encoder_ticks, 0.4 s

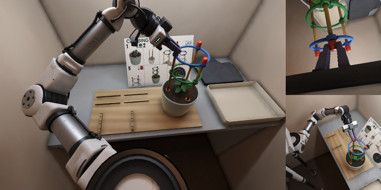R joints -50 86 59 111 -121 -75 -153, 666 -174 1185, -3 -77 -63, 100 -4 0, 16. Torso joints 671. Camera 245 -7 1456, 62 -6 -78, -10 -100 0
1483,3023,2723,3310,671,1198,306,16,671

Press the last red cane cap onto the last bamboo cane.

1483,3023,2723,3310,671,1198,306,30,671
